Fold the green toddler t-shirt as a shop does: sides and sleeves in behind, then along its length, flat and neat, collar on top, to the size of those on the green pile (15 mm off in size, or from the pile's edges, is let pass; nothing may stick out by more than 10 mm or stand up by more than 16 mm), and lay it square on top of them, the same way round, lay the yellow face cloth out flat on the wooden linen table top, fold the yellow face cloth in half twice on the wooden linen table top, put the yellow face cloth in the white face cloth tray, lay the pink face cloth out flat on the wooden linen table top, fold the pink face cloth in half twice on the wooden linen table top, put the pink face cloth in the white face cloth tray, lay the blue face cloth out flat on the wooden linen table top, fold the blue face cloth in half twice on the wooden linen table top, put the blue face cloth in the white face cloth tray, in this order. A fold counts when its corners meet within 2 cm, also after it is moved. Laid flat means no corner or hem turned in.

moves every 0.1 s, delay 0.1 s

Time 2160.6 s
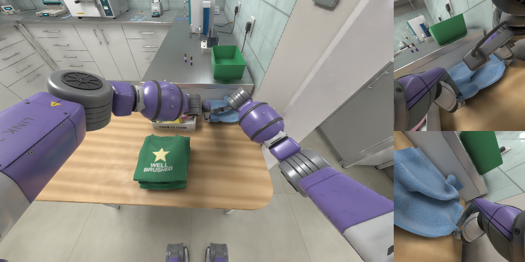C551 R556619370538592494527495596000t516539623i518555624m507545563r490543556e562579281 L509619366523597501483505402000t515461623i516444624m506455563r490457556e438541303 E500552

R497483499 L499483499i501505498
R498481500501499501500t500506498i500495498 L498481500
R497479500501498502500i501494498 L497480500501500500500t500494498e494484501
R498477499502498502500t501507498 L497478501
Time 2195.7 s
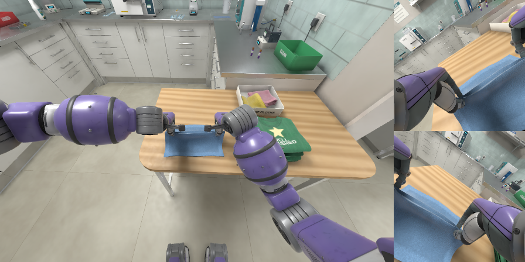C551 R516609336496600503499497600000t516538623i516557624m507545563r490544556e556597256 L468609336503600503501503400000t515462623i516443624m507455563r490457556e398541286 E500552

R500482481502500500500 L500482482502500500500e493493496
R501484480 L500484480t502487496
R501484480501500500500 L501485480501500500500t501487496
R501486481501500500500 L501486481501500500500
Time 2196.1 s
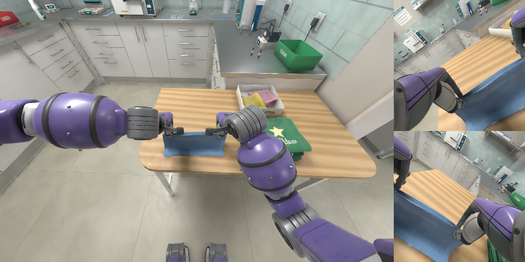C551 R516602328496600505499495600000t516538623i516558624m507545563r490544556e557598254 L468601329503600505501505400000t515462623i516443625m507455563r490457556e395538285 E500552

R500488480 L500488480501500500500i502513495
R500489480501500500500 L500489480501500500500t501487495
R500490481 L500490481501500500500
R500492481501500500500 L500492481501500501500
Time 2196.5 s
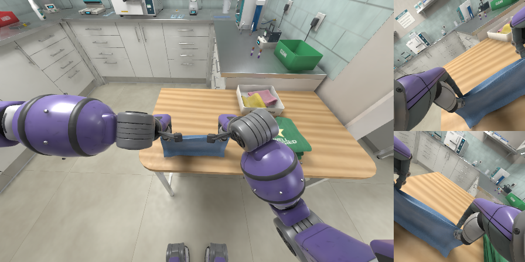C551 R516597320495600507499493600000t516538623i516558624m507545563r490544556e558599252 L468597321504600507501507400000t515461623i517442625m507455563r490457556e393537283 E500552

R500493482 L500493482
R500494484 L501494483501500500500e499497500
R500495485500500499500 L501495485
R500496488 L500497488
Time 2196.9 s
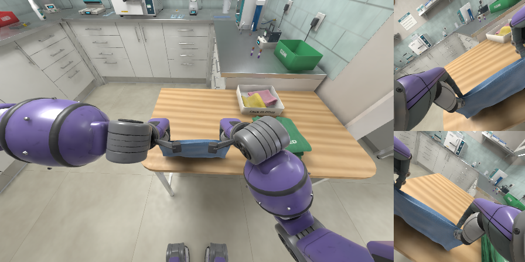C551 R516594313495600508499492600000t516538623i516558624m507545563r490544556e558600249 L469594314503600509501509400000t515461623i517442625m507455563r490457556e392537282 E500552

R501498493500500500500 L500499493
hold
R500500500 L500500500
hold
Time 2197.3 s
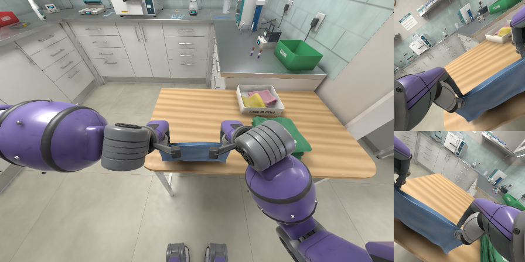C551 R517593311496600508499492600000t516538623i516558624m507545563r490544556e558600247 L469593311503600509501509400000t515461623i517442625m507455563r490457556e392537282 E500552

hold
hold
hold
hold
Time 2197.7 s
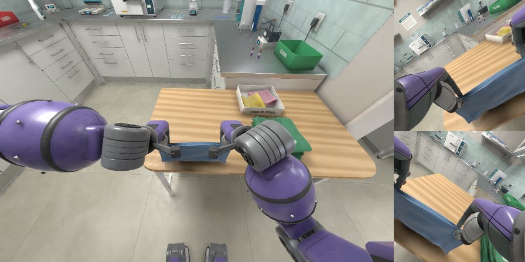C551 R516593311496600508499492600000t516538623i516558624m507545563r490544556e558600247 L468593311503600509501509400000t515461623i517442625m507455563r490457556e392537282 E500552

hold
hold
hold
hold
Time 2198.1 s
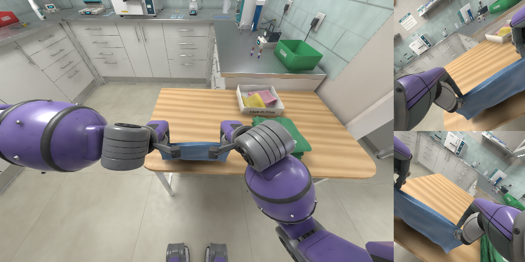C551 R516593311496600508499492600000t516538623i516558624m507545563r490544556e558600247 L468593311503600509501509400000t515461623i517442625m507455563r490457556e392537282 E500552

hold
hold
hold
hold
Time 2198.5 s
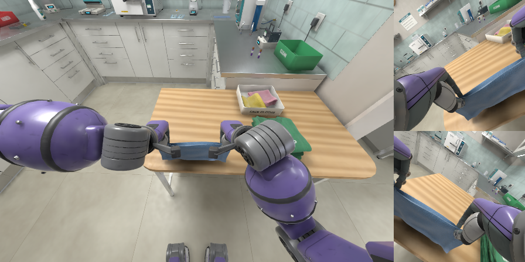C551 R516593311496600508499492600000t516538623i516558624m507545563r490544556e558600247 L468593311503600509501509400000t515461623i517442625m507455563r490457556e392537282 E500552

hold
hold
hold
hold
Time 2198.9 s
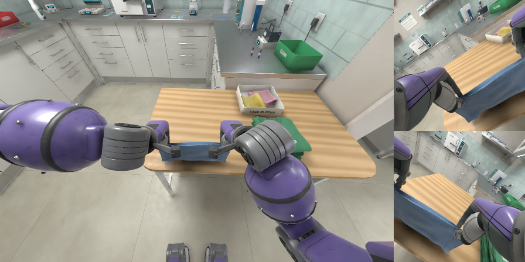C551 R516593311496600508499492600000t516538623i516558624m507545563r490544556e558600247 L468593311503600509501509400000t515461623i517442625m507455563r490457556e392537282 E500552

hold
hold
hold
hold
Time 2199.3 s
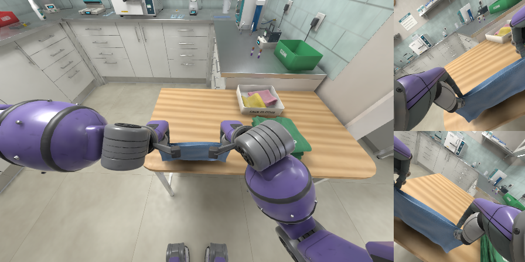C551 R516593311496600508499492600000t516538623i516558624m507545563r490544556e558600247 L468593311503600509501509400000t515461623i517442625m507455563r490457556e392537282 E500552

hold
hold
hold
hold
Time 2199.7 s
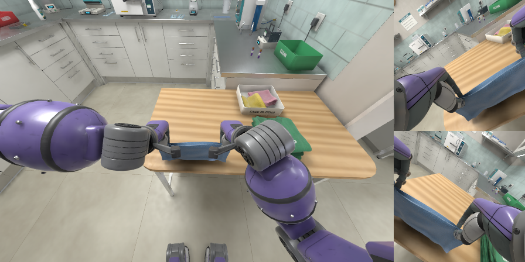C551 R516593311496600508499492600000t516538623i516558624m507545563r490544556e558600247 L468593311503600509501509400000t515461623i517442625m507455563r490457556e392537282 E500552

hold
hold
hold
hold
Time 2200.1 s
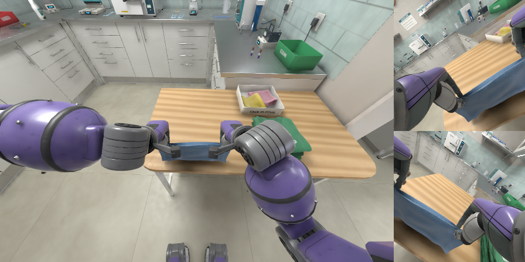C551 R516593311496600508499492600000t516538623i516558624m507545563r490544556e558600247 L468593311503600509501509400000t515461623i517442625m507455563r490457556e392537282 E500552

hold
hold
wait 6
R500501501 L500501502
R500501503499500500500 L500501503498500500500
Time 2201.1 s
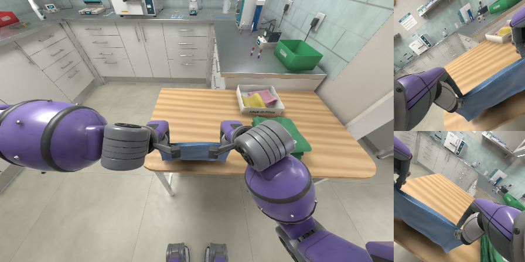C551 R516593311496600508499492600000t516538623i516558624m507545563r490544556e558600247 L468593311503600509501509400000t515461623i517442625m507455563r490457556e392537282 E500552

R500501505498501499500 L500501505497500500500
R499501506497501499500 L500501506497500500500
R499502506497500500500 L500502507497500500500
R500503507497500500500 L500502507496500500500
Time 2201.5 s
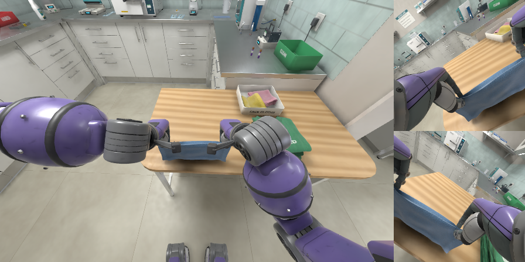C551 R516594313497600505500495600000t516538623i516558624m507545563r490544556e557600250 L468594313503600505501505400000t515461623i517442625m507455563r490457556e392536282 E500552

R500503508496500500500 L500503509496500500500
R500504510494500500500 L500504510495501500500
R499504511494500500500e500494514 L500505511494500500500
R500505512494500500500e504493516 L500505512494500500500
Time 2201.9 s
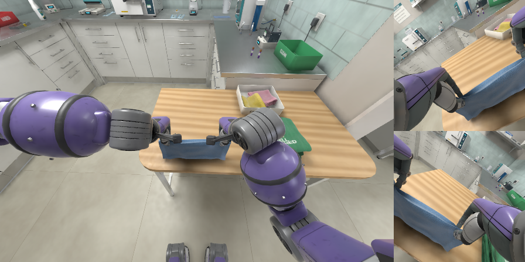C551 R516595315496600500499500600000t516538623i516557624m507545563r490544556e555599253 L468595316503600500501500400000t515461623i517443625m507455563r490457556e392535283 E500552

R500506512494500500500e505492516 L500506512493500500500
R500507513493500500500e502493515 L500506513493500500500
R500506514493500500500e499493514 L499506513493500500500
R500507514493500500500e497494513 L499508513493500500500
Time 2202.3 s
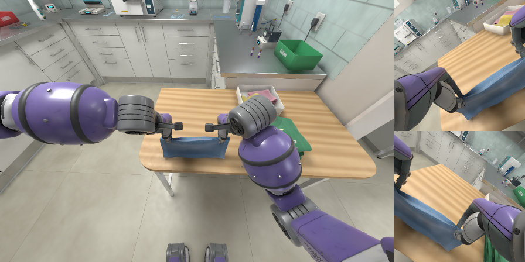C551 R516597320497599490499510600000t516538623i516557624m507545563r490544556e557596260 L468597321503599490501490401000t515462624i517443624m507455563r490457556e394535284 E500552

R500509514492500500500e501492515 L500509514492500499500
R500510514491500500500e505490516 L500510515492500500500
R500511515491500500500e503490515 L500511515492500500500
R500513515492500500500e499492513 L500513515491500500500
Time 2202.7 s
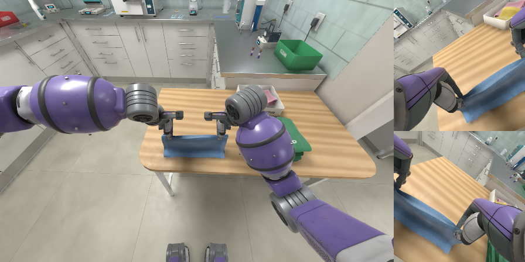C551 R516601325497598479499521598000t516538623i516557624m507545563r490544556e557593266 L468601326503598479501479402000t515462624i517443624m507455563r490457556e396535286 E500552

R500514515492500500500e500491513 L500514515491500500500
R500513514492500500500e503489514 L500513514492500500500
R501512514492500500500e501489514 L500512513492500500500
R500512513492500500500e497492512 L499512513492500500500
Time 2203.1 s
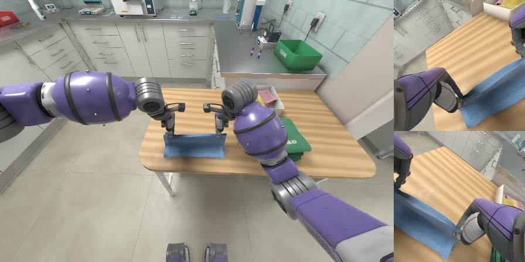C551 R516606331497594467499533594000t516537623i516557624m507545563r490544556e557589272 L469606332503594467501467406000t515462624i517444624m507455563r490457556e401536290 E500552

R499511512493500500500e496492511 L499512512493500500500
R500511511493500500500t500513496e498491512 L499512511493500500500
R500511510494500500500e500491511 L500511510494500500500
R500511509494500500500e500491510 L501510510494500500500
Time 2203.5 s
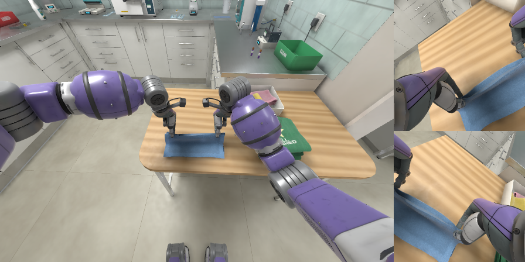C551 R516611336497590456500544590000t516537623i516556624m507545563r490544556e556584278 L468611337503590456501456410000t515463624i517444624m507455563r490457556e407539293 E500552

R500509510495500500500e499490510 L500509510495499500500
R500509509495500500500e499490510 L500509509495500500500
R500508507495500500500e499491509 L500509507495500500500
R500507506496500500500e499492508 L500508506495500500500
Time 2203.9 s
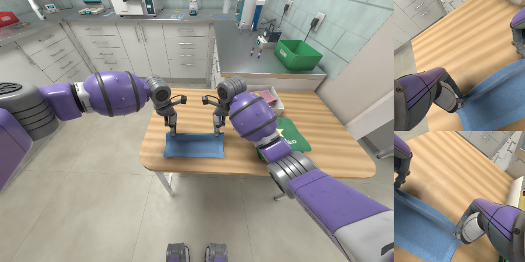C551 R516615339497586450500550586000t516537624i516556624m507545563r490544556e556581281 L468615340503586450501450414000t515463624i517444624m507455563r490457556e411541295 E500552

R500506505496500501500e500492507 L500506505496500500500
R500506505e500493507 L499505505497500500500
R500504503498500500500e500496504 L500503503
L500502501
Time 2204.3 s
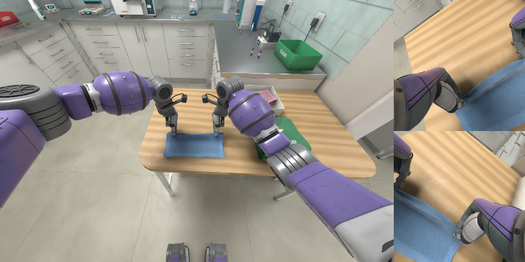C551 R516618341497583445499555583000t516537624i516556624m507545563r490544556e555577285 L468617342504583444501444417000t515463624i517444624m507455563r490457556e416543297 E500552

hold
hold
R501495501503501500500 L500494500502500500500
R501489501506500500500 L500489501505500500500
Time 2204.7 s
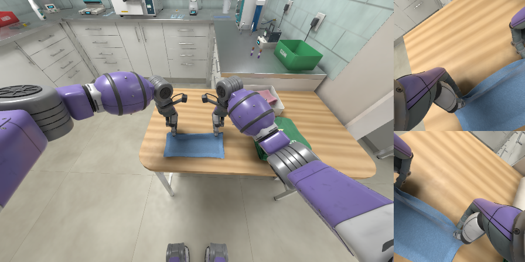C551 R516617342497583444499556583000t516537624i516556624m507545563r490544556e555577285 L468618342503583444501444417000t515463624i517444624m507455563r490457556e416543297 E500552

R500484501508500500500 L500484501508500500500
R500482501509500500500 L500482501509500500500e487487496
R500481501510500500500 L499481502510500500500e487486496
R500481502511500500500 L500481502511500499500e487487495
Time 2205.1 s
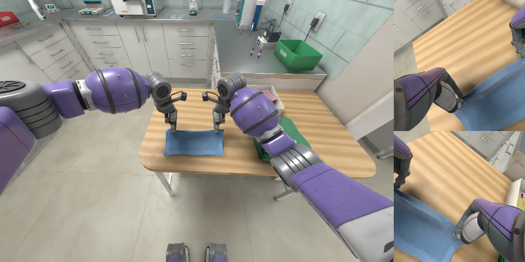C551 R516612342497588453500547588000t516537624i516556624m507545563r490544556e558578283 L468612343503588453501453412000t515463624i517444624m507455563r490457556e411539295 E500552

R500482502511500500500 L500481502512500499500
R500482503512500500500i502489496 L500481503512500500500
R500483503513500500500 L500483504513500500500
R501483505514500500500 L500483505514500500500
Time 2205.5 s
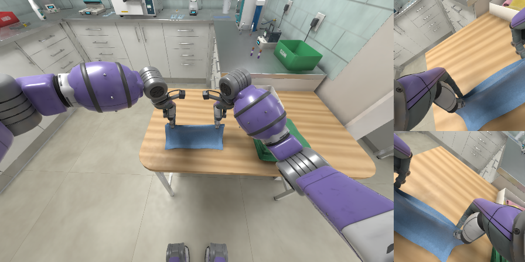C551 R516605344497595468500532595000t516538624i516557624m507545563r490544556e562579281 L468605345504595468501468405000t515462624i517443624m507455563r490457556e406535293 E500552

R500484505515500500500t500513495 L500484505515500500500
R500485505515500500500 L500486505515500500500
R500487505515500501500 L500488505515500500500
R500488505515500501500 L499488505515500500500
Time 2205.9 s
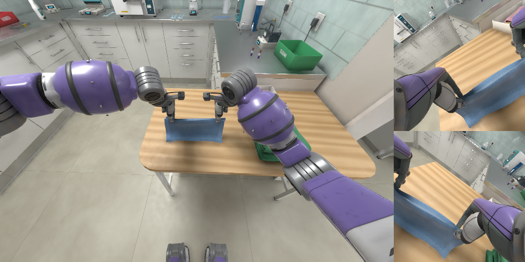C551 R516598347497600491500509600000t516539623i517558624m507545563r490544556e566580278 L468598348504600491501491400000t515461623i517443625m507455563r490457556e401533290 E500552

R500491504515500500500 L500490504515500501500
R500491504516500500500 L500491504515499500500e495501496
R500493503515500500500 L500493503515500500500
R500493503515500500500 L500493504515500500500
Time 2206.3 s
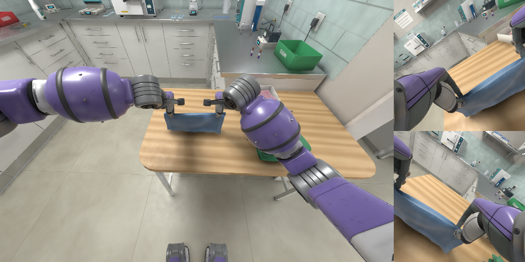C551 R516594349496599510500490600000t516539623i517558625m507545563r490544556e568582275 L468594350504600509501509400000t515461623i517442625m507455563r490457556e399534289 E500552

R500494503514500500500 L500494503514500500500
R500495503513500500500 L500495503513500500500
R500496503512500500500 L500496503513500500500
R500497503512500500500 L500497502512500500500
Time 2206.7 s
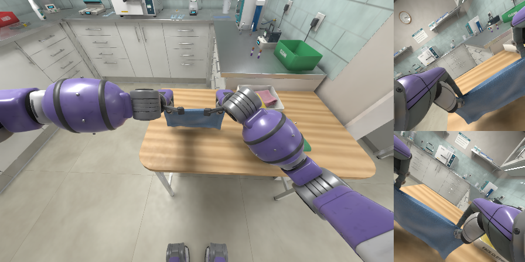C551 R516591351497595530500470596000t516540623i517559625m507545563r490544556e571585270 L468591352504596529501529404000t515460623i516442625m507455563r490457556e397537287 E500552

R500498503511500500500e507504491 L499498502511500500500e499506499
R500499502510500500500 L500499502510500500500
R500499502509500500500 L500499502509500501500
R500499502508500500500 L500500502507500501500
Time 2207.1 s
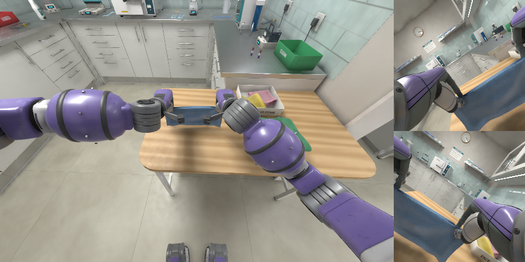C551 R516590353497589545500455589000t516540622i516559625m507545563r490544556e573587265 L468590354504589545501545411000t515460623i516441625m507455563r490457556e397540286 E500552

L500500501504500500500
hold
hold
hold
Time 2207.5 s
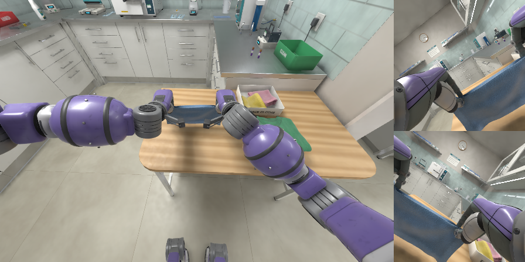C551 R516589354497586550500450587000t516541622i516559625m507545563r490544556e574588264 L468589354503587550501550413000t515459623i516441625m507455563r490457556e397541286 E500552

hold
B497500500
B485500500
B469499500
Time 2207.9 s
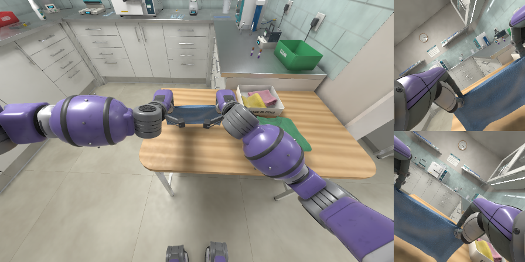C551 R516590354497587550500450587000t516541622i516559625m507545563r490544556e574587264 L468590354503587550501550413000t515459623i516441625m507455563r490457556e397541285 E500552

B454499500
B446499501
B448500501
B458500500
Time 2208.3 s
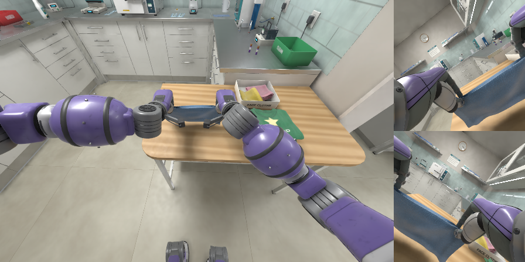C551 R516589354497587550500450587000t516541622i516559625m507545563r490544556e573588265 L468589354503587550501550413000t515459623i516441625m507455563r490457556e397541286 E500552

B473500500
hold
hold
hold
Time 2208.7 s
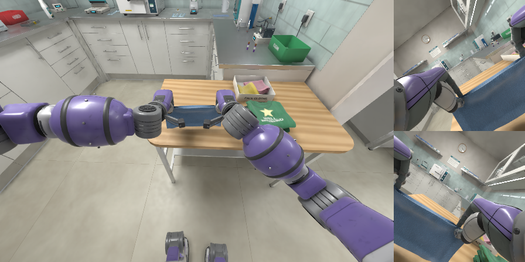C551 R516589354497586550500450586000t516541622i516559625m507545563r490544556e573588265 L468589354503587550501550413000t515459623i516441625m507455563r490457556e397541287 E500552

hold
hold
hold
hold
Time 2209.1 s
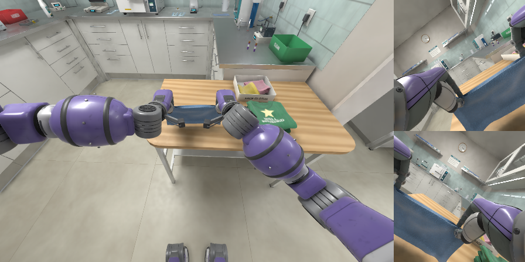C551 R516589354497587550500450587000t516541622i516559625m507545563r490544556e574588264 L468589354503587550501550413000t515459623i516441625m507455563r490457556e397541286 E500552

hold
hold
hold
hold
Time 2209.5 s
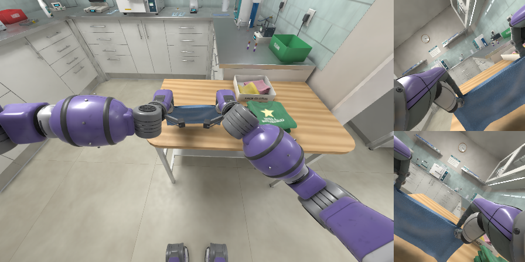C551 R516589354497587550500450587000t516541622i516559625m507545563r490544556e573587264 L468590354503587550501550413000t515459623i516441625m507455563r490457556e397541286 E500552

hold
hold
R500501499503500500500 L500501499503500500500
R500502498506500500500 L500502498506500500500
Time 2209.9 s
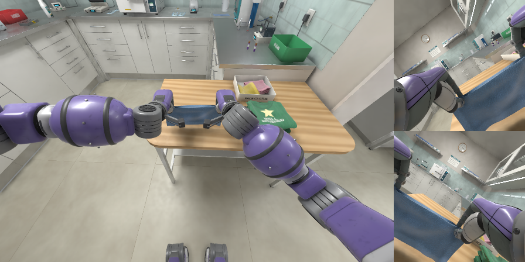C551 R516589354497587550500450587000t516541622i516559625m507545563r490544556e573587264 L468590354503587550501550413000t515459623i516441625m507455563r490457556e397541286 E500552

R500503497508500500500 L500503497508500500500
R500503497510500500500 L500502497510500500500
R500503497512500500500 L500504497512500500500
R500504497513500500500t501510497 L500504497513500500500
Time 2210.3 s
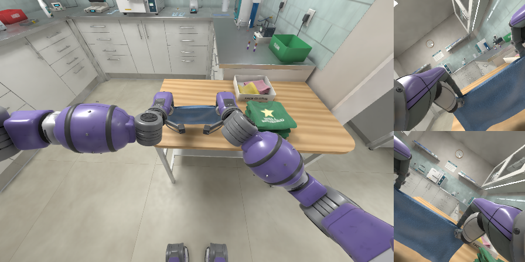C551 R516590353497581559500441581000t516541622i516559625m507545563r490544556e574590260 L468590354503581558501558419000t515459622i516441625m507455563r490457556e397545284 E500552

R501505496513500501500 L500504497514500500500e504513498
R501506496514500501500 L501505496514500500500
R500505497515500500500 L501506496514500500500
R500506497515500500500 L500507497514500500500
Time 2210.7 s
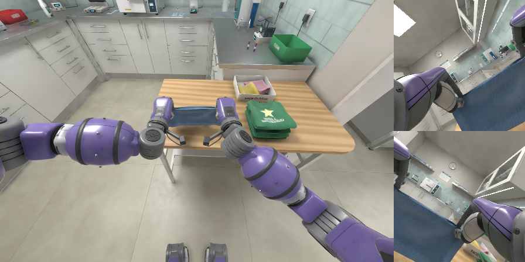C551 R516592352496569572500427569000t516541623i516560625m507545563r490544556e574594251 L468591353503569572501573431000t515459622i516441625m507455563r490457556e398550283 E500552

R500506497515500500500e494509482 L500506497515500501500
R500506497514500500500i502485495 L500506497515500501500
R500506497514500500500 L501507497514500500500
R500506498513500500500 L500506498513500500500e510512500
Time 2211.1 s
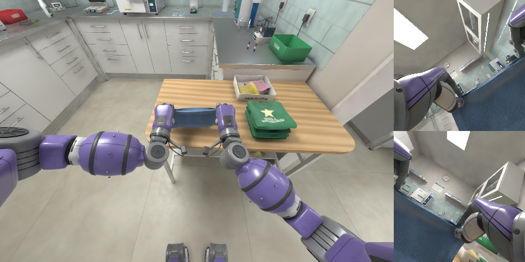C551 R516593351496553585500415553000t516541622i516560625m507545563r490544556e571597244 L468593352503553585500585447000t515458622i516441625m507455563r490457556e400557282 E500552

R500507498512500500500t501510496 L500506498512500500500e510511501
R500505498511500500500 L500506498511500500500e509510501
R500505498509500500500i502484494 L500506498509500500500
R500503499508500500500 L500504499507500500500
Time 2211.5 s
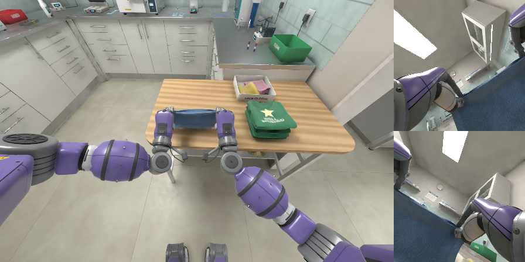C551 R516595351496538592500407538000t516542622i516560626m507545563r490544556e569599241 L468595351503538593500593462000t515458622i516441625m507455563r490457556e404562282 E500552

R500502500505500500500 L500503500504500500500
hold
hold
hold
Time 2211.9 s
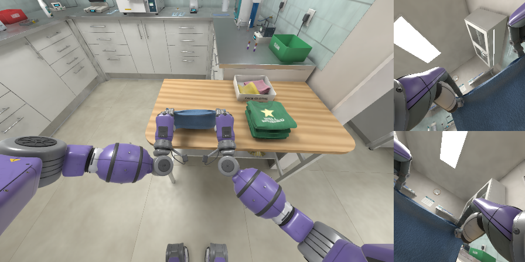C551 R516596351496531595500405531000t515542622i516560626m507545563r490544556e569599242 L468596351503531595500595469000t515458622i516441625m507455563r490457556e406564282 E500552

hold
hold
hold
hold
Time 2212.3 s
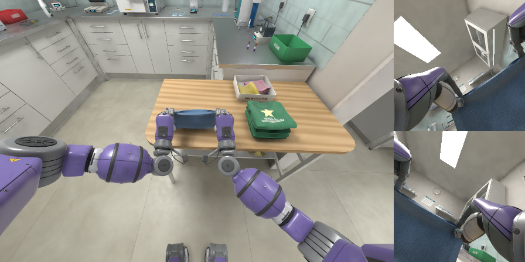C551 R516596351496531595500405531000t515542622i516560626m507545563r490544556e569599242 L468596351503531595500595469000t515458622i516441625m507455563r490457556e406564282 E500552

hold
hold
hold
R500502499 L500502499
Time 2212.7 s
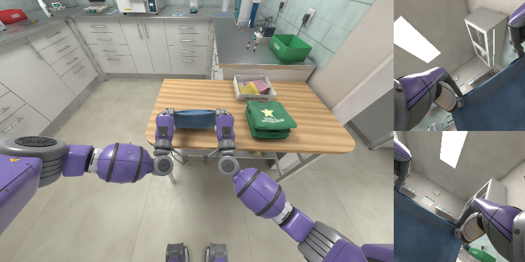C551 R516596351496531595500405531000t515542622i516560626m507545563r490544556e569599242 L468596351503531595500595469000t515458622i516441625m507455563r490457556e406564282 E500552

R500504499 L500504498
R501506498 L500506498
R501506498 L500506497501499500500
R500507497 L500507496
